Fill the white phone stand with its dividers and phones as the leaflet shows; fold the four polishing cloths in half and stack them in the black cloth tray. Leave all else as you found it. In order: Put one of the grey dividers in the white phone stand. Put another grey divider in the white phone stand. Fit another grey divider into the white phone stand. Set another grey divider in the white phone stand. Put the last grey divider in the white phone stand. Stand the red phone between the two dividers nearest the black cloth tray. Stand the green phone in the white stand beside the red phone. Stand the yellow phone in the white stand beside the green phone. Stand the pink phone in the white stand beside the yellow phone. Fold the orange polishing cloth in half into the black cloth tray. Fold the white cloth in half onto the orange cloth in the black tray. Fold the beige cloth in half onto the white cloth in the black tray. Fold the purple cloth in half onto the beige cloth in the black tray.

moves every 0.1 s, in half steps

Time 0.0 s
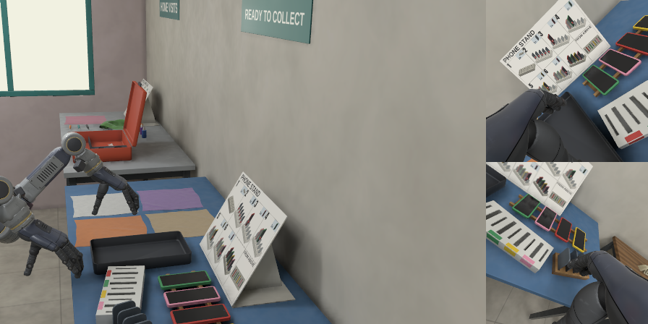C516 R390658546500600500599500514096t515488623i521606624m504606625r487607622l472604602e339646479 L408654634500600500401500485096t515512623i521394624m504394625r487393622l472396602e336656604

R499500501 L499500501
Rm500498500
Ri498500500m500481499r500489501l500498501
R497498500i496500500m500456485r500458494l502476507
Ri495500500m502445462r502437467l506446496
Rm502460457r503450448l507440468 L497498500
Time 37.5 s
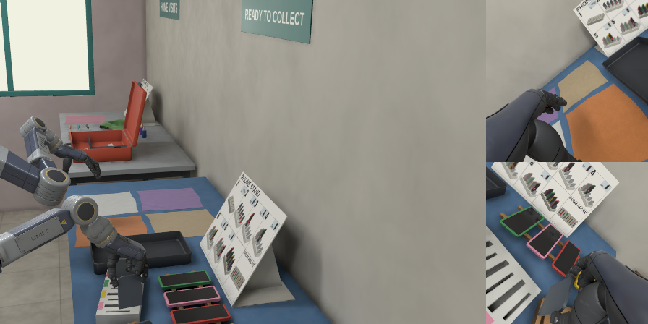C516 R433669558500600500593500537036t515512624i515582625m506545562r490542556l478542551e360639491 L362655708516599505406517469096t515512623i521394624m504394625r487393622l472396602e359638639

R472500577500516500500
R472498577500516500500
R474498575500518500500
R475498574501518499500
R475500571501516499500e530494557
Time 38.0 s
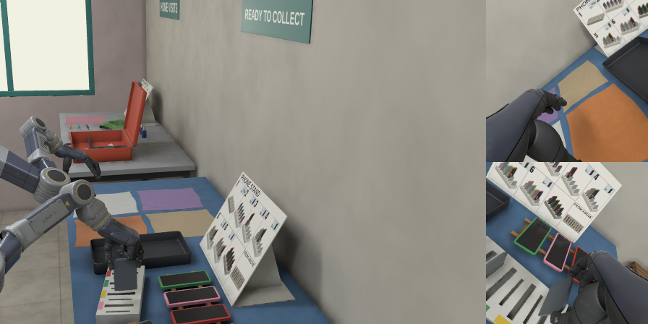C516 R426669579500600500598500521036t515512624i515582625m506545562r490542556l478542551e368639505 L362655708516599505406517469096t515512623i521394624m504394625r487393622l472396602e359638639

R477500564500514500500e527490554
R481500553500512500500e522492551
R485508540500508500500
R490516525500506500500
R494520511
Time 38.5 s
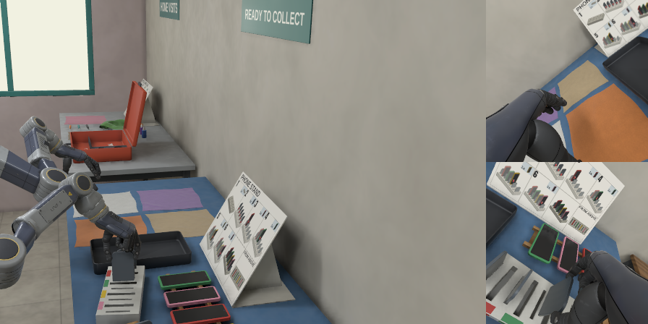C516 R422671593500600500599500511036t515512624i515582625m506545562r490542556l478542551e373638516 L362655708516599505406517469096t515512623i521394624m504394625r487393622l472396602e359638639

R497516503
R497508500
hold
hold
hold
R497504497
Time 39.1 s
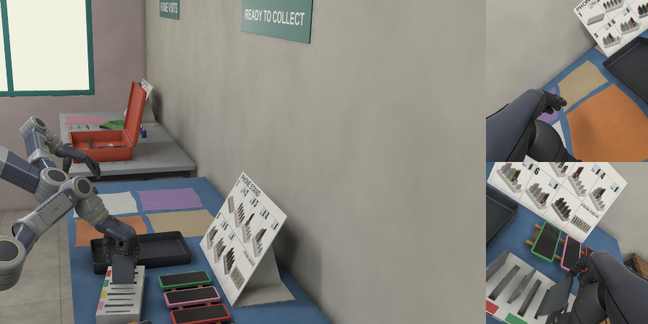C516 R422674593500600500599500511036t515512624i515582625m506545562r490542556l478542551e372640517 L362655708516599505406517469096t515512623i521394624m504394625r487393622l472396602e359638639

R497510497
R496512498503500500500
R496510498
R497510497
R497512497
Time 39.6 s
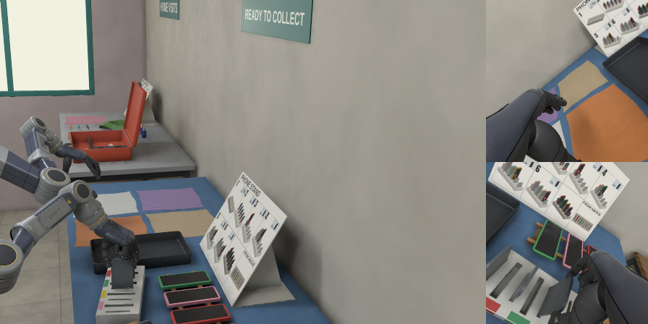C516 R421676593500600501599500511036t515512624i515582625m506545562r490542556l478542551e371642516 L362655708516599505406517469096t515512623i521394624m504394625r487393622l472396602e359638639

R499512499
R499510499
R497506500
hold
hold
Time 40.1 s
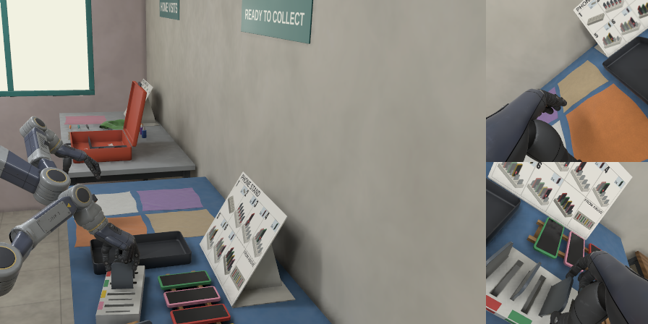C516 R421679593500600501599500511036t515512624i515582625m506545562r490542556l478542551e370643516 L362655708516599505406517469096t515512623i521394624m504394625r487393622l472396602e359638639

hold
R499506499
R499512499
R499516499
R499516499
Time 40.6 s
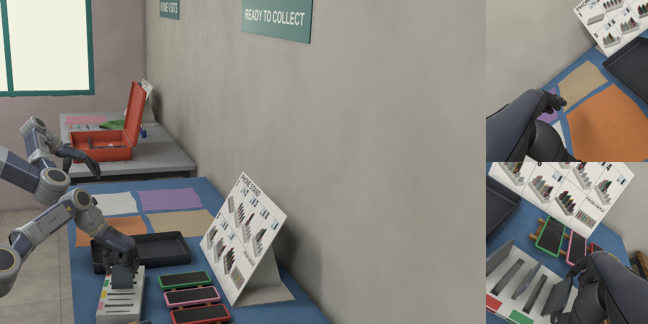C516 R421682593500600501599500511036t515512624i515582625m506545562r490542556l478542551e369644516 L362655708516599505406517469096t515512623i521394624m504394625r487393622l472396602e359638639

R499516499
R497512500e500498500
R497506500
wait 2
Rt501509499i501491499
Rt500499500i500499500
Rt500498500i500501500
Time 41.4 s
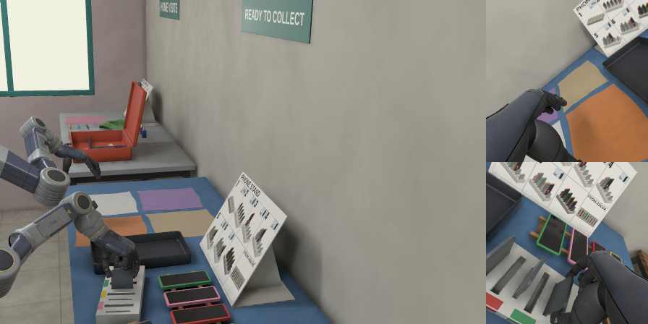C516 R421684593500600501599500511036t515512624i515582625m506545562r490542556l478542551e369644515 L362655708516599505406517469096t515512623i521394624m504394625r487393622l472396602e359638639

Rt500498500i500503500
Rt500497500i500504500
Rt500492500i500508500m500499503r500499502l500499501
Rt500490500i500509500m500499506r501497503l500500503
Rm500500507r500499506l500499503
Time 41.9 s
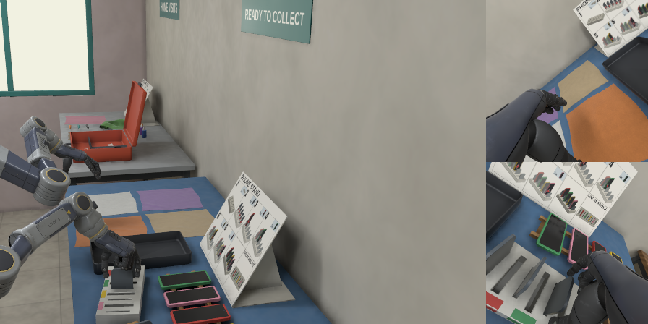C516 R421684593500600501599500511049t515503624i515591625m506544565r490541558l478541552e369644515 L362655708516599505406517469096t515512623i521394624m504394625r487393622l472396602e359638639

Rm500500506r500499504l501498506
Rm500500505r500500503
Rm500499504r500500502
Rr500500502l500500502
Rr500500502
Rm500500501r500500502
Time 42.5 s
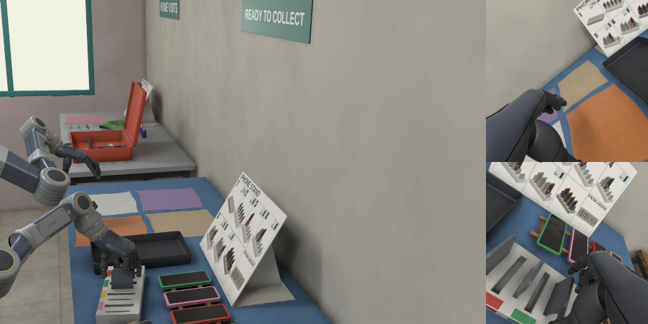C516 R421684593500600501599500511054t515500624i515594625m506543574r490540564l478539559e369644515 L362655708516599505406517469096t515512623i521394624m504394625r487393622l472396602e359638639

Rr500500502
R499494499
R499486499
R499474499
R497464500
R499456499
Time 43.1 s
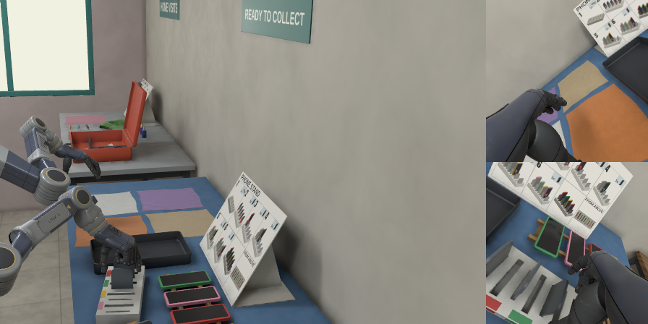C516 R421679593500600501599500511054t515500624i515594625m506543574r490540566l478539559e370643515 L362655708516599505406517469096t515512623i521394624m504394625r487393622l472396602e359638639

R502448496
R505454479499496501500
R515468451500490500500e496484457
R523484433500486500500e483492440
R525494423500486500500e474498439
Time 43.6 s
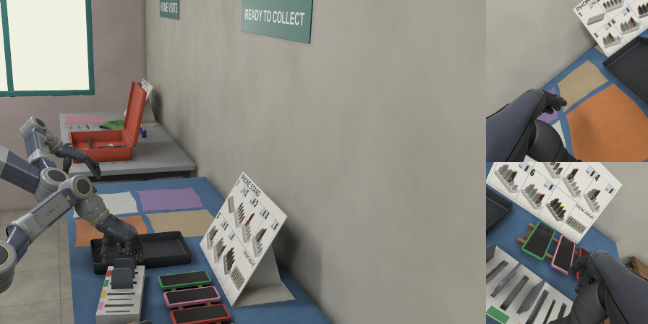C516 R424669584499600501599500517054t515500624i515594625m506543574r490540566l478539559e370638508 L362655708516599505406517469096t515512623i521394624m504394625r487393622l472396602e359638639

R526498422500486500500e470502441
R526500422500484500500e470502446
R528500423499484499500e471500451
R528500423499484499500e471498456
R526498422500484500500e472496460
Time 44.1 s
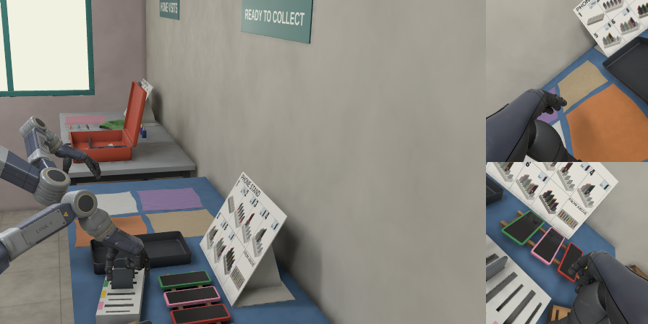C516 R432669562500600500595500532054t515500624i515594625m506543574r490540566l478539559e362639493 L362655708516599505406517469096t515512623i521394624m504394625r487393622l472396602e359638639

R526498422500484500500e475494463
R526500422500486500500
R526500422500486500500
R528498423499484499500
R528498423499484499500
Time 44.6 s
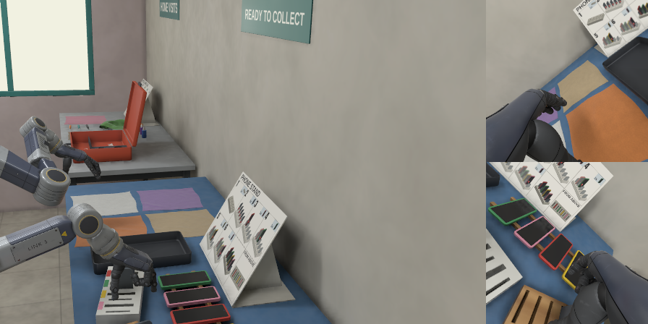C516 R440669541500600500589500545054t515500624i515594625m506543574r490540566l478539559e356637485 L362655708516599505406517469096t515512623i521394624m504394625r487393622l472396602e359638639

R525504429500486500500
R520518436500488500500e493494490
R513532455499490499500
R504544480
R499546499
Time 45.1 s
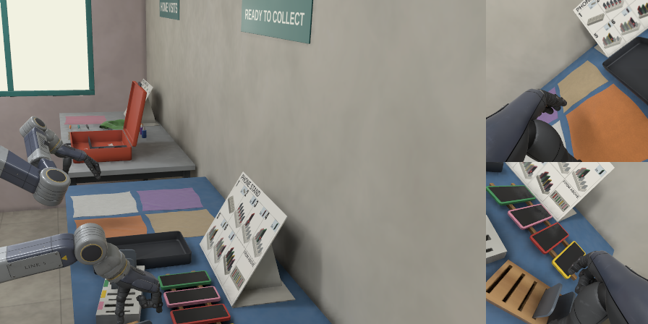C516 R445676527500600500584500554054t515500624i515594625m506543574r490540566l478539559e354638484 L363654708516599505406517469096t515512623i521394624m504394625r487393622l472396602e359638639

R499538501
R499530501
R497522500
R497512500
hold
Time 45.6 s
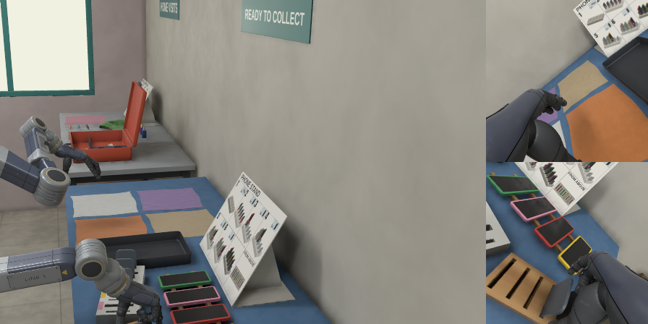C516 R445684527500600500584500554054t515500624i515594625m506543574r490540566l478539559e352642485 L362655708516599505406517469096t515512623i521394624m504394625r487393622l472396602e359638639

R499500501
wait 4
R497498503
hold
hold
hold
Rt500505500i500494500
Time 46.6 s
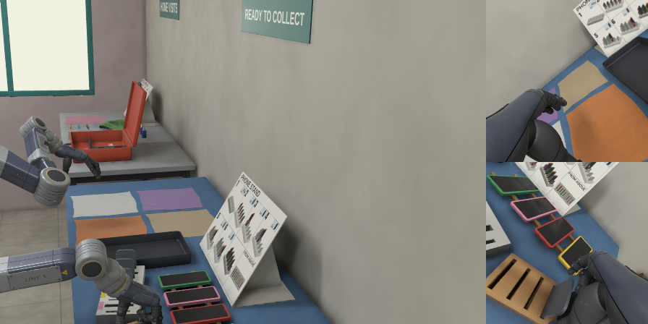C516 R445684528500600500584500554054t515500624i515594625m506543574r490540566l478539559e352642485 L362655708516599505406517469096t515512623i521394624m504394625r487393622l472396602e359638639

hold
Rt500505500i500494500
Rt500505500i500494500
Rt500505500i500494500
Rt500504500i500494500
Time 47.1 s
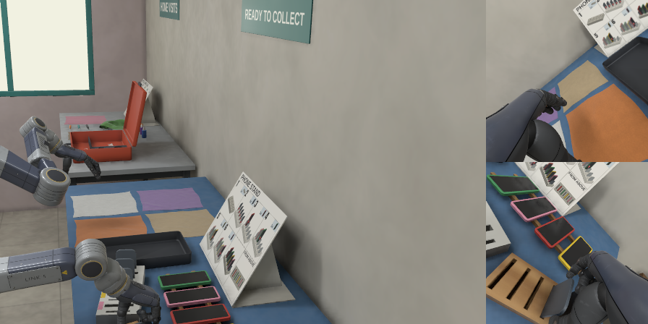C516 R445684528500600500584500554041t515507624i515584625m506543574r490540566l478539559e352642485 L362655708516599505406517469096t515512623i521394624m504394625r487393622l472396602e359638639

Rt500504500i500495500
Rt500504500i500495500
Rt500502500i500497500
Rt501509500i501491500m500500498r500501498l501500499
Rt501516499i502484498m500500497r500500497l501500497
Rt501518499i502483498m500500497r500500497
Rt501519498i502482497m500500497r500500497l501500497
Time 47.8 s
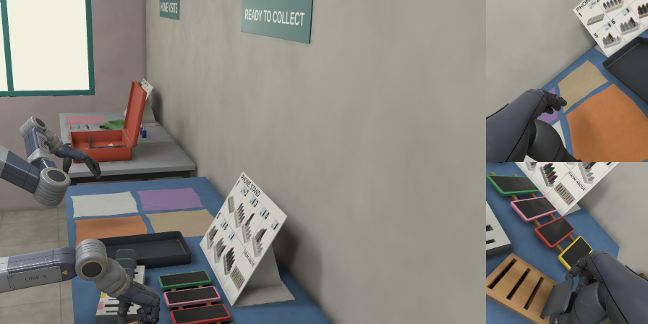C516 R445684528500600500584500554036t515510625i515580625m506543571r490540563l479539557e352642485 L362655708516599505406517469096t515512623i521394624m504394625r487393622l472396602e359638639

Rm500500497r500500497
Rm500500497r500500497l500500498
Rm500500497r500500497l500500498
hold
R497494500i501482497m500500497r500501498l500501498
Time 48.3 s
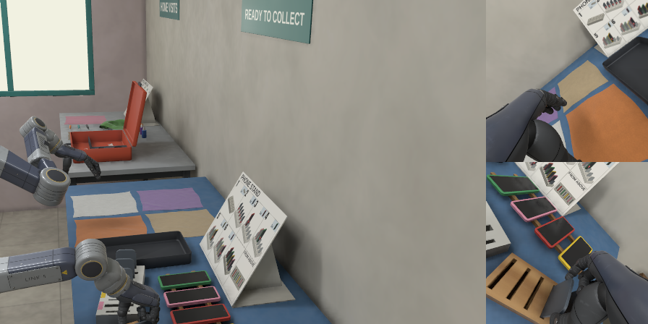C516 R445684528500600500584500554036t515510625i516580625m506543567r490540559l479539553e352642485 L362655708516599505406517469096t515512623i521394624m504394625r487393622l472396602e359638639

R497486500
R499476499m500500497r500501498l500501498
R500468500
R499460501e509476492
R497452503m500501499r499501499l500501499
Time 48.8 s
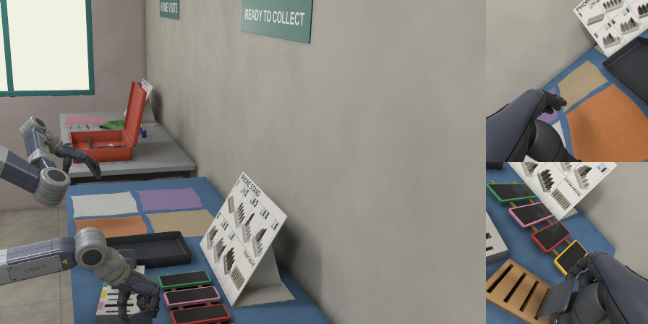C516 R445676528500600500584500554036t515510625i515580625m506543563r490541557l478541551e353639484 L363654708516599505406517469096t515512623i521394624m504394625r487393622l472396602e359638639

R491454514500504500500
R481464539500510500500
R473478557500514500500
R471490567500516500500
R468498569500518500500e511504512
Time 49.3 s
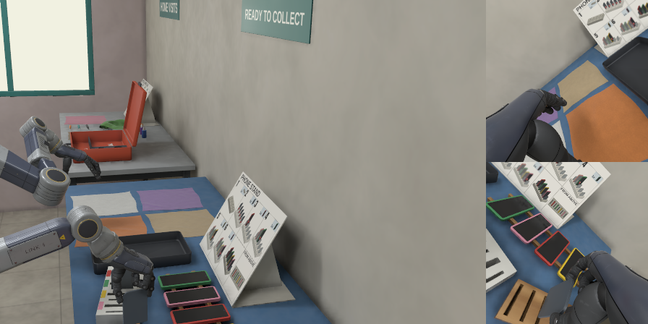C516 R440669541500600500590500544036t515510625i515580625m506544563r490542556l478542551e355637485 L362655708516599505406517469096t515512623i521394624m504394625r487393622l472396602e359638639

R467500571500518500500e513504515
R468500569500518500500e517506522
R468500569500518500500e521504526
R468500569500518500500
R468498569500518500500
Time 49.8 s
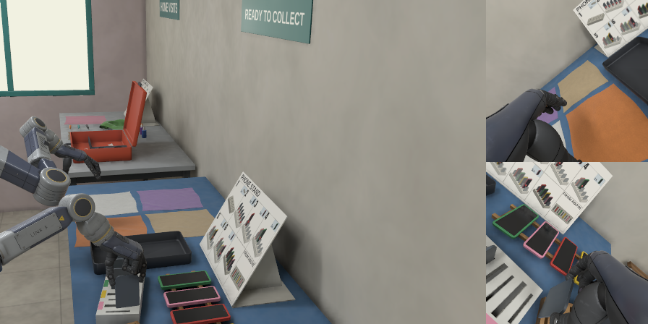C516 R431669560500600499596500528036t515510625i515580625m506544563r490542556l478542551e360638491 L362655708516599505406517469096t515512623i521394624m504394625r487393622l472396602e359638639

R470498568501518501500
R470498565500516500500
R472500558500516500500e525498539
R475500550500514500500e522496536
R481504539500510500500e517500531
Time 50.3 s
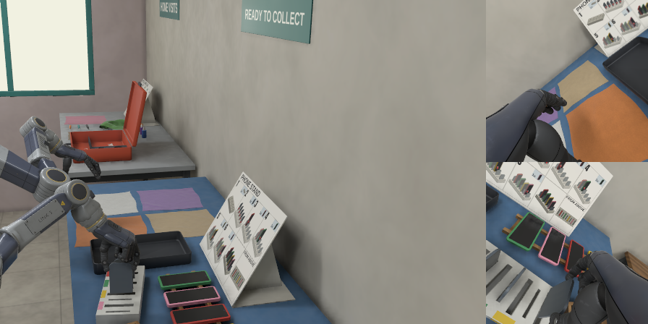C516 R424669576500600500599500513036t515510625i515580625m506544563r490542556l478542551e367639502 L362655708516599505406517469096t515512623i521394624m504394625r487393622l472396602e359638639

R487514528500506500500e509506522
R492520515500504500500
R496518504
R497510500
hold
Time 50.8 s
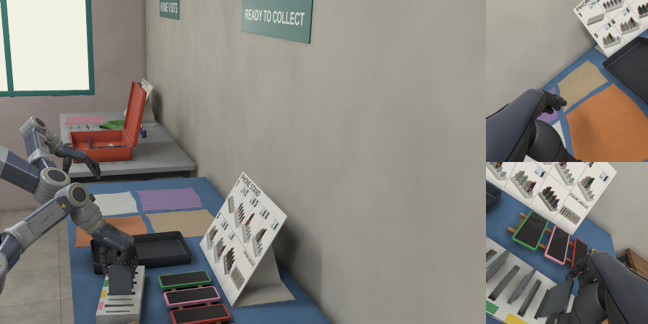C516 R423673578500600499599500511036t515510625i515580625m506544563r490542556l478542551e367641505 L362655708516599505406517469096t515512623i521394624m504394625r487393622l472396602e359638639

R499500499
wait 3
R497504500
R497510500500498500500
R499512499
R499512499501498499500
